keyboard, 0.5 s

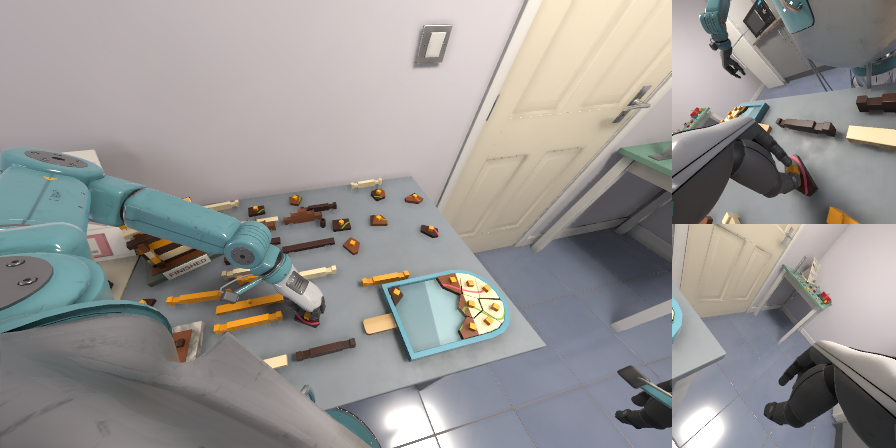R 472 457 34, 0 100 0, 91 0 42, 18, tips 16 24 125, 15 70 125, 7 44 74. L -67 518 208, -1 100 0, -94 -1 33, 6, tips 15 -32 125, 16 -61 126, 6 -44 74. Base. Head 32 46. Camera 551, 0 72 69, 100 0 0

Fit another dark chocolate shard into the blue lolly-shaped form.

R> x1 L> f4 x6 thumb 0 -4 -2 index 0 4 -1 middle 0 0 -3
